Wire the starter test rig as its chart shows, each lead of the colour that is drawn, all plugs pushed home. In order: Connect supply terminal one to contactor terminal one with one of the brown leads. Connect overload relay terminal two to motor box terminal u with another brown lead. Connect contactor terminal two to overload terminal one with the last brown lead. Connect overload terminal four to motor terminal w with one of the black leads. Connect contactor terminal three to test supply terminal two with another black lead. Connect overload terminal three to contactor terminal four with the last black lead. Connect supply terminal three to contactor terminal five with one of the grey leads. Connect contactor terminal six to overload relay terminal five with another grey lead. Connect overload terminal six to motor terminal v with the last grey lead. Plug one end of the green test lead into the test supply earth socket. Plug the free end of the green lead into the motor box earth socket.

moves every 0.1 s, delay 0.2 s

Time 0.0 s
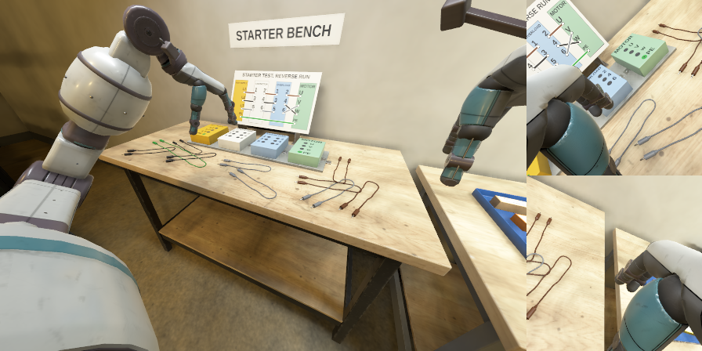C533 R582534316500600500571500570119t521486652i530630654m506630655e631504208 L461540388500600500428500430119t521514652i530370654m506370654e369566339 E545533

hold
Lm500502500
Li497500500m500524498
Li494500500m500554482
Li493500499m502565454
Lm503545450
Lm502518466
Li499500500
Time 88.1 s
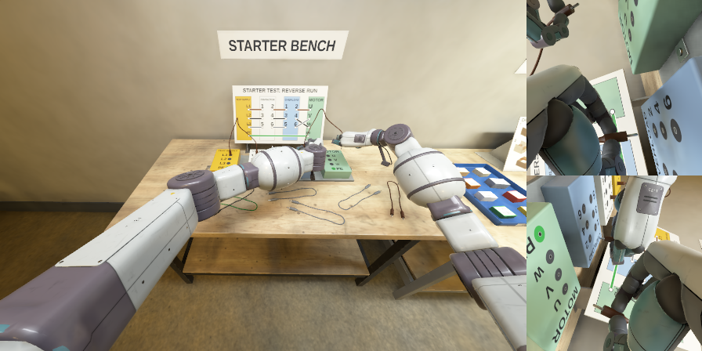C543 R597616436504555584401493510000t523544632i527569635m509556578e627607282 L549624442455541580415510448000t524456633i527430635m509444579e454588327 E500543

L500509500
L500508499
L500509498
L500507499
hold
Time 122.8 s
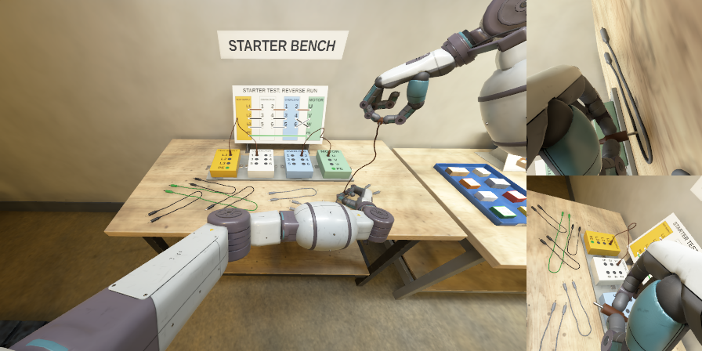C543 R579553361497600495420500560000t526545632i527571634m509555579e645576282 L586646381455543579414505449000t524456632i527430634m509446587e476609311 E500543

Lm500500496
hold
hold
Lm500499498
hold
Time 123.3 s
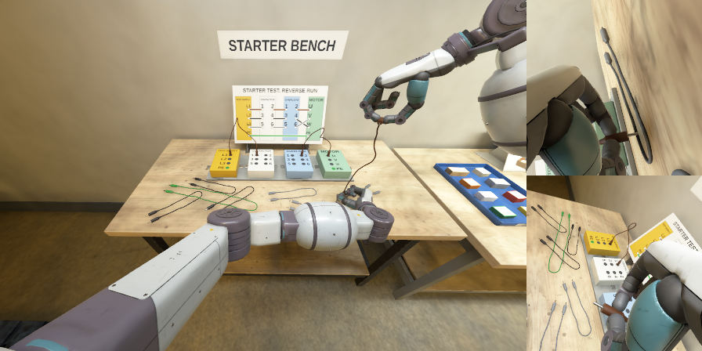C543 R579553361497600495420500560000t526545632i527571634m509555579e645576282 L586646381455543579414505449000t524456632i527430635m509446581e476609311 E500543

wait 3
L500499500
hold
L501499500
hold
Rt501507498i502491496
hold
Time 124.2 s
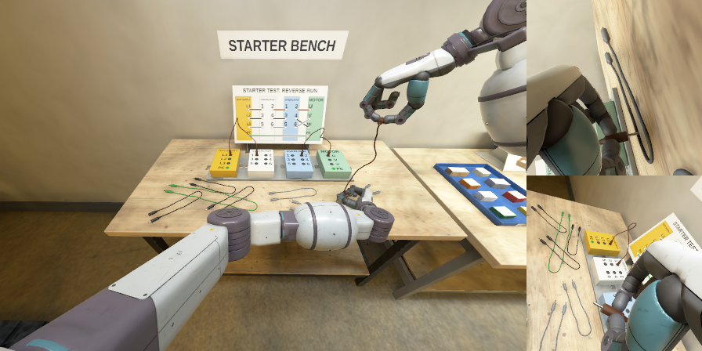C543 R579553361497600495420500560000t526545632i527571634m509555579e645576282 L586646381455543579414505449000t524456632i527430635m509445579e476609311 E500543

R498503509503499499500t501510496i502490494 L499496500t502490495i502510494m500499500
R496509524508497498500i502489494 L497488501t502489495e496493506
R494516539512495497500t501512495i502488494 L490481507501500500500t502488495i502512494e489490510
R492521548515493496500 L479478515e478490513
R491523552516492495500 L467480521e468491514
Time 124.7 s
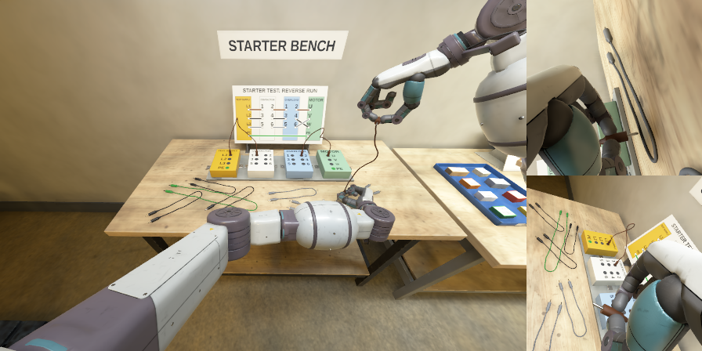C543 R578554363498600498419500559000t525545633i527570635m509555579e644577283 L586644381455542579414505449000t524456632i527430635m509445579e475608312 E500543

R491523553517492494500 L461479525e462490515
R491524550518493494500 L457481527e460490513
R490527546517494495500 L456485528501500500500e459491511
R488527539516494496500 L455487528e458491509
R488525532514494496500 L454489529e459490507
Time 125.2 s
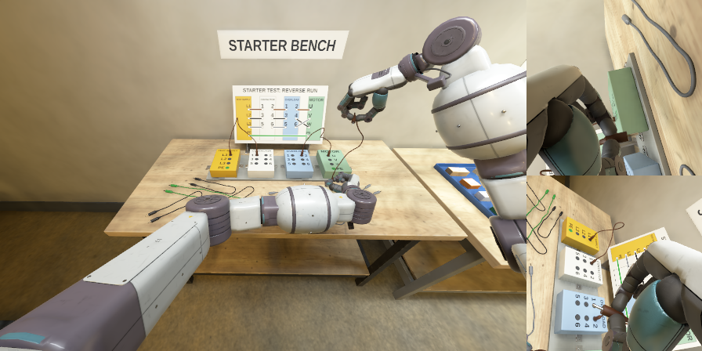C543 R575565391505596526412492546000t524545633i527570635m509555579e636583290 L570633391455542579414505449000t524456633i527430635m509444579e460602319 E500543

R487526526513495496500 L454489530e460490506
R486527523512495497500 L454490530501499500500e461489505
R485529521512495497500 L454490529e461490503
R485528521512495497500 L454489529e462488502
R485528520511496497500 L454489529e462487500
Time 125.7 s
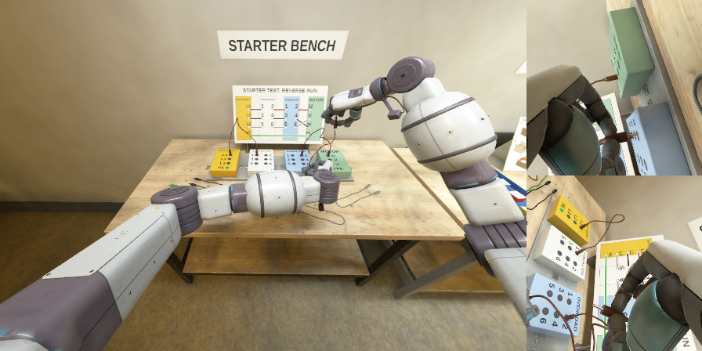C543 R569579408508588547407489535000t524545633i527570635m509555579e630592291 L548627405455541580414506449000t524456633i527430635m509444579e439598323 E500543

R485530519511496497500 L454491529501500500500e464488499
R485530519511496497500 L454490530e465488499
R485530520511495497500 L454490529e466487498
R485529520511495496500 L455490529e468487497
R486528520511495496500 L456491530501500500500e471487496
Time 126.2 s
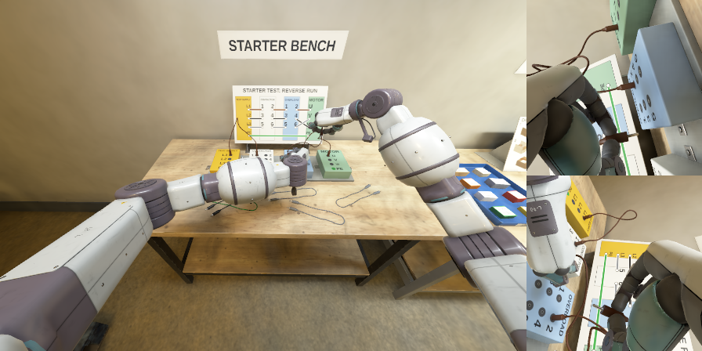C543 R562591418508578562404489526000t524545633i527570635m509555579e624601290 L526622419455540580415507449000t523456633i527430635m509444579e420592323 E500543

R485530520511495497500 L461496530
R485531520511496497500 L469501530
R486529520511496497500 L480508529
R487527519511496497500 L490513527
R490522515508497498500t501512494 L497513520
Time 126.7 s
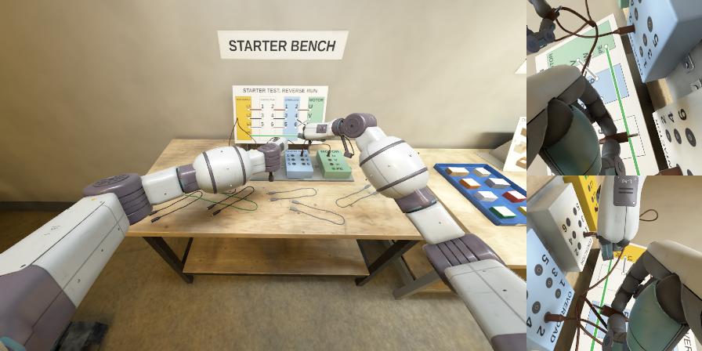C543 R554607431506563577402491515000t524545633i527570635m509555579e617609290 L504618436455539580415507448000t523456633i527430635m509444579e408586322 E500543

R494511507504498499500 L500507510
R499501502 L500500502501500500500
hold
R500500499
L500501500
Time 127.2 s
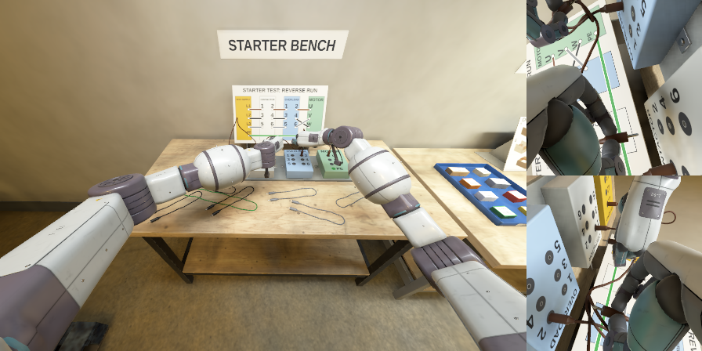C543 R550615437504554584401493509000t524545633i527570635m509555579e612613290 L501622444455539580415507448000t523456633i527430635m509444579e411587322 E500543

hold
L500501501
L500501501
hold
hold
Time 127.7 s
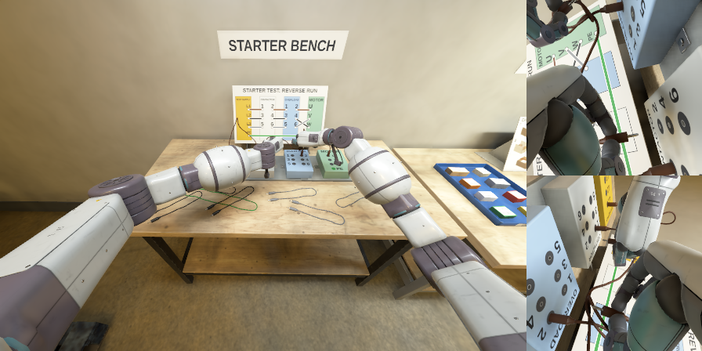C543 R550615437504555584401493509000t523545633i527570635m509555579e612613290 L501623444455539580415507448000t523456633i527430635m509444579e411588322 E500543

hold
L501504499501500499500
L501509498502499498500e501506498
L501513498502499498500
L500511499502499498500
L500510499502499499500
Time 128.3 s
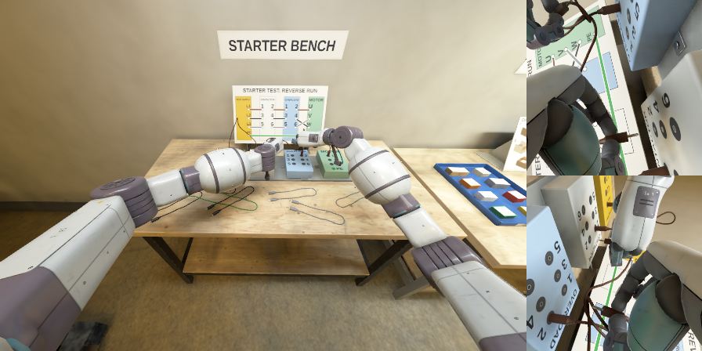C543 R550615437504555584401493509000t523545633i527570635m509555579e612613290 L501625444455538581415510448000t523456633i527430635m509444579e411589322 E500543

L500509499
L501509499
L501508499
L501507498
L500503499
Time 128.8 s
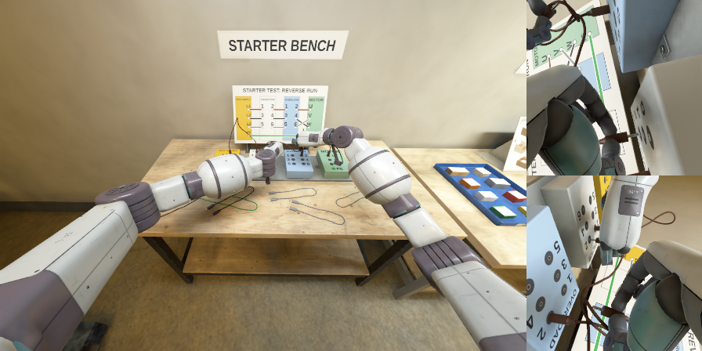C543 R550615437504555584401493509000t523545633i527570635m509555579e612613290 L502630443454537581416512447000t523456633i527430635m509444579e412593320 E500543

hold
hold
L500503500t504482491i504517490
L499506500500500499500t505477487i505521486
L499508500t505477487i505522486
L499509500501499499500t505476487
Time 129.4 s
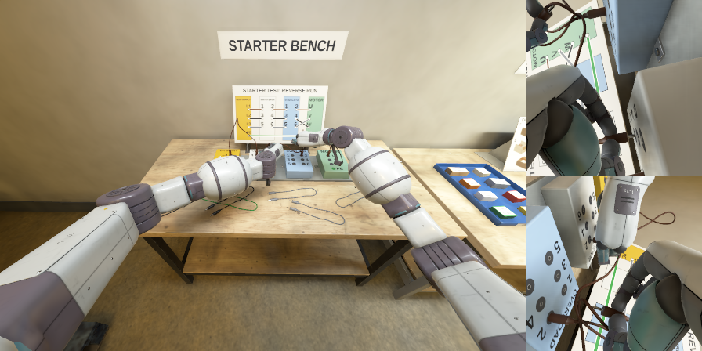C543 R550615437504555584401493509000t523545633i527570635m509555579e612613290 L502631443454537581416512447000t523455632i527430635m509444579e413594320 E500543

L500510500501499499500
L500513500
L499514500
L499514500500500500500
L499513501
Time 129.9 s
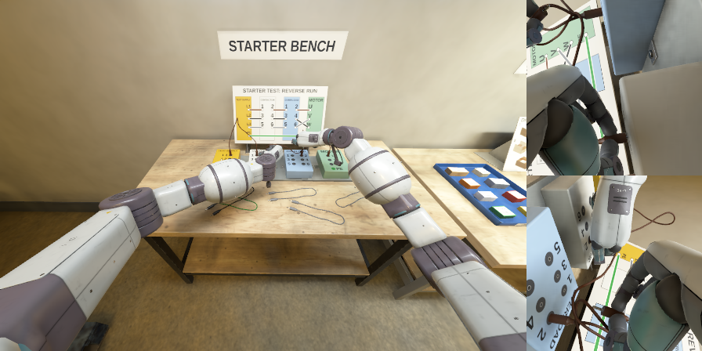C543 R550615437504555584401493509000t523545633i527570635m509555579e612613291 L501634443455537581417514447000t521455633i527431635m509444579e413597319 E500543

hold
hold
L500507501t508479488i504521487
L500503500500500500500t506485493i503515492
L500501500t502495498i501506498
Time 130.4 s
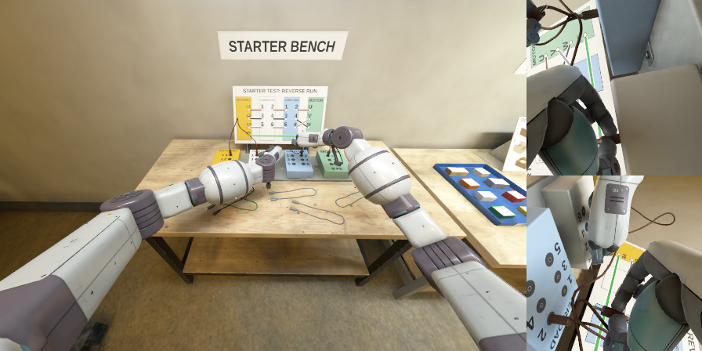C543 R550615437504555584401493509000t523545633i527570635m509555579e612613291 L501634443455537581417515447000t519454632i527431635m509444579e414598319 E500543

L500500500t499500500i499500500e499496502
Lt500500499
L500499501t500500499i500499499
L500499500t501500499
L500498499t501502500i500497500
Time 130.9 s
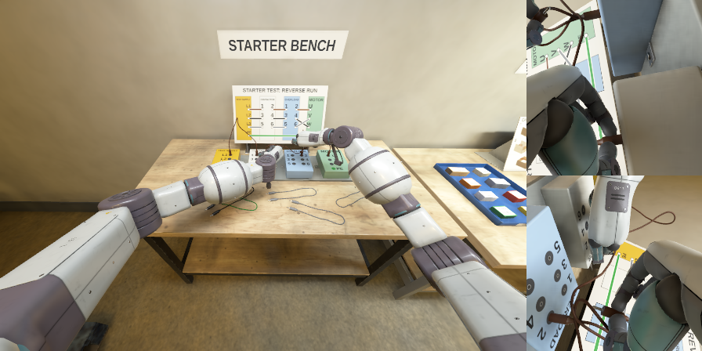C543 R550615437504555584401493509000t523545633i527570635m509555579e612613290 L502634442455537581417516447000t518456633i527429635m509444579e413596319 E500543

L502495497t502507501i499492500m500501504
L503491494t503509500i498489500m500500507
L507483489t504505500i499494500m500500507
R499502500501501500500 L508476484499501501500m500500509
R496504501502506499500 L504473483497505501500m500500510
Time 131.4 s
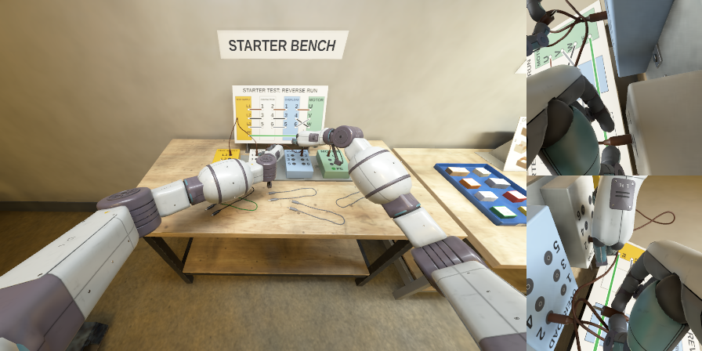C543 R550615437504555584401493509000t523545633i527570635m509555579e612613290 L502631440455537581417515447011t521464633i526419635m509445584e412596319 E500543

R492507502503511499500 L496476485495510501500m500500510e470477500
R488508503505515499500 L487483490494514500500m500500503e462472498
R486510504506517498500 L482490494493516500500m500500499e460469496
R485510505507518498500 L481494496493517500500m500500497e462467495
R486510505507519498500 L483492496493517500500e465462496
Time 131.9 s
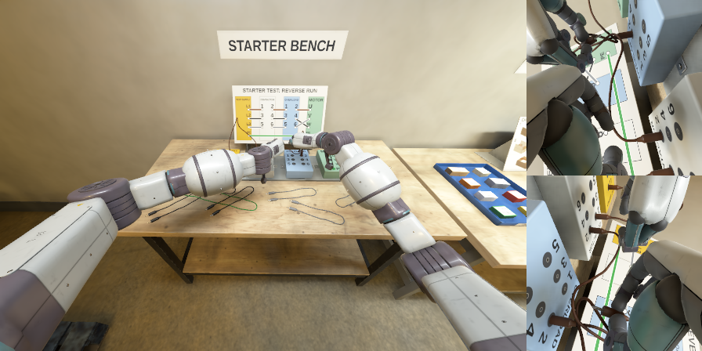C543 R547617438518550585403494524000t523545633i527570635m509555579e608618289 L502620434467541585410511459011t524464633i526419635m509445595e401588319 E500543

R488510505507519498500 L483492496492517501500e468457498
R489511505506518498500 L483492496492517501500e472451499
R492516508504513498500 L484493497493516500500e478450501
R495520509503507498500 L486494498494513499500e486452502
R499517507501503499500 L492498499
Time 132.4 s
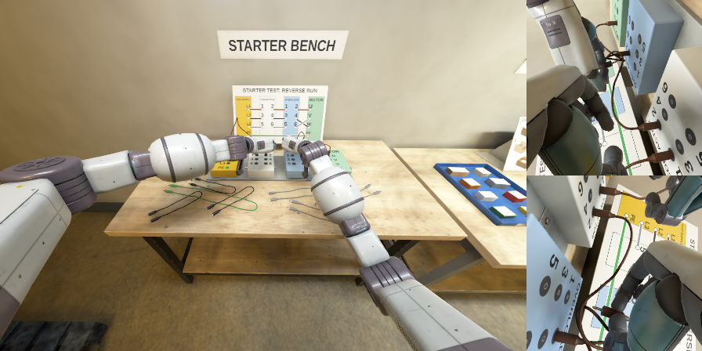C543 R542622441544541580414492551000t523545633i527570635m509555579e583633286 L495616431491551586401506485011t524464633i526419635m509445593e385569317 E500543

R500507503 L498499501498503500500
hold
hold
L499500500
hold
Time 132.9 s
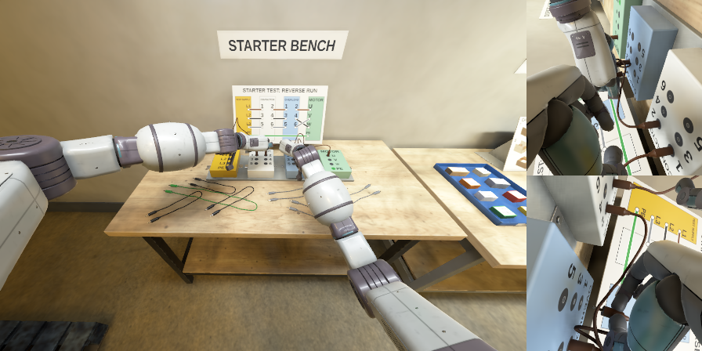C543 R542627443548539579416493554000t523545633i527570635m509555579e575636285 L492615431499554584400506494011t524464633i526419635m509445593e381556318 E500543

hold
L499500499
hold
hold
hold
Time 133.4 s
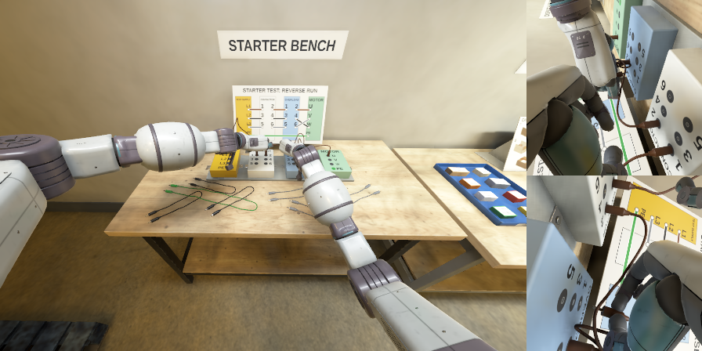C543 R542626443548539579416493554000t523545633i527570635m509555579e575636285 L492615430499554584400507494011t524464633i526419635m509445593e381556318 E500543

R500502500504501499500
R501504501509502498500
R500507500511502498500e493511487
R499506500510502498500e497508489
R500506500507501499500e499505492
R500508500
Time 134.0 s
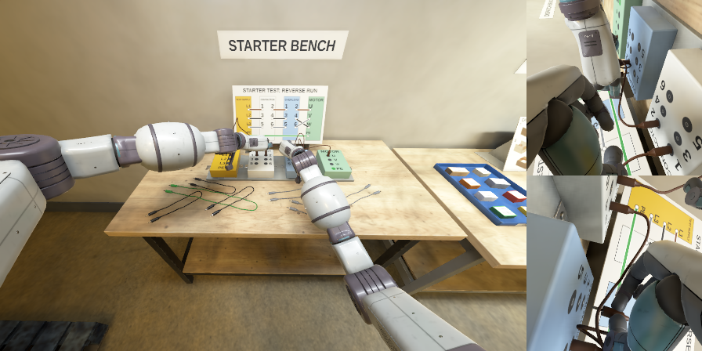C543 R542627443549533581417490555000t523545633i527570635m509555579e573639282 L492615430499554584400507494011t524464633i526419635m509445593e381556318 E500543

R500508501
R500509500
R499506499
R499503497
R498503496
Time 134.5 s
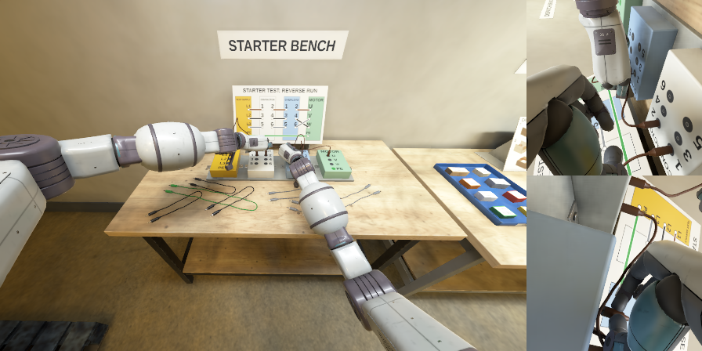C543 R542630443551525582418486555000t523546632i527570635m509555579e572641280 L492615430499554584400507494011t524464633i526419635m509445593e381556318 E500543

R498503496
hold
hold
hold
R500504499t504518490i504482489m500500501
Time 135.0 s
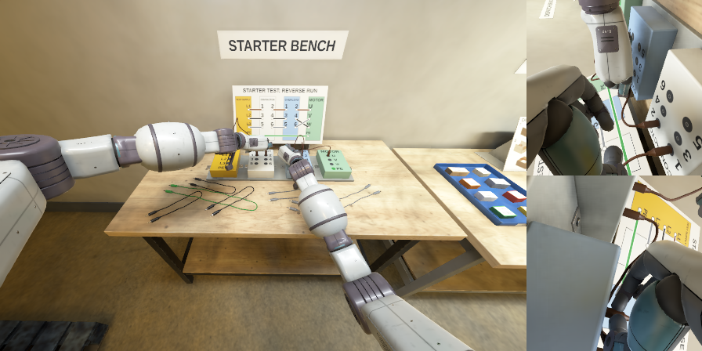C543 R541631442551525582418486555000t523545633i527570635m509555579e571641278 L492615430499554584400507494011t524464633i526419635m509445593e381556318 E500543

R501506499500500501500t505523487i505478486
R501509499
R500510499500501501500m500501499
R500512499500501501500t505523487i505477485
R500515500
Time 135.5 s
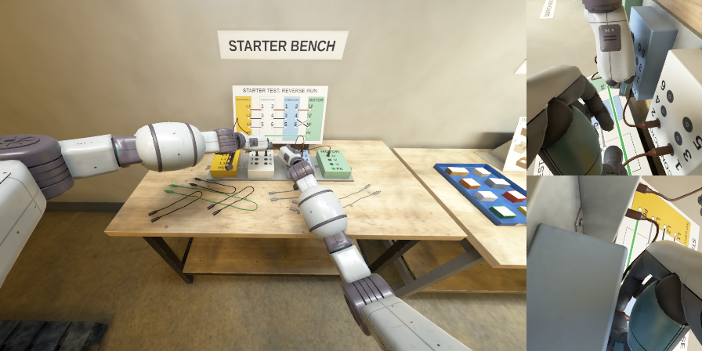C543 R541632442550525583418485555000t523546633i527570635m509555579e571642278 L492615431499554584400507494011t524464633i526419635m509445593e381556318 E500543

R501515500500500501500
R502515500
R502515500
hold
hold
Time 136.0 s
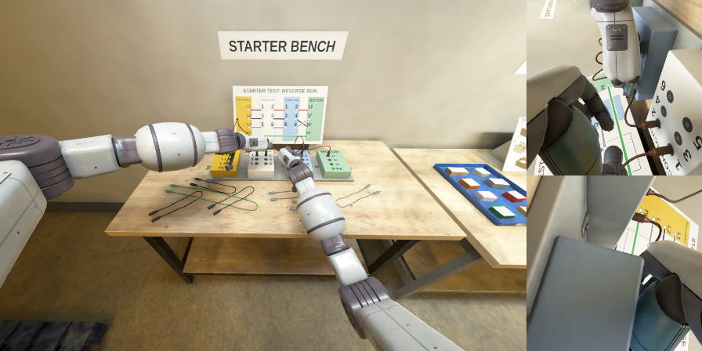C543 R541634442550525583418483555000t520547632i527570636m509556578e568643277 L492615431499554584400507494011t524464633i526419635m509445593e381556318 E500543

R502513501
hold
R502510501 L497499500500499500500
R502506501500501500500 L489496496500498500500
R501503501t508519489i504479487m500499501 L482494493500497500500
R501500500t506508495i502491494m500499506 L480492491501497500500
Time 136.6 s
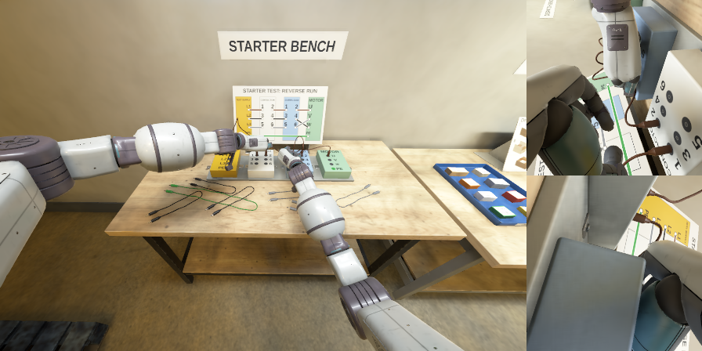C543 R541635442550525583418482555000t519547632i527570636m509556578e568643277 L492615430498554584400507494011t524464633i526419635m509445593e380556318 E500543

R501500500500500499500t504494501i499505499m500499510 L478493489501497501500
Rt503489502i498510500m499501509 L477495487501496501500
R500500500t503488502i498511500m500500507 L474495486501496501500
R499498499t502490501i498509501m500499505 L473497485501496500500
R498497498t502493500 L472498485501496500500
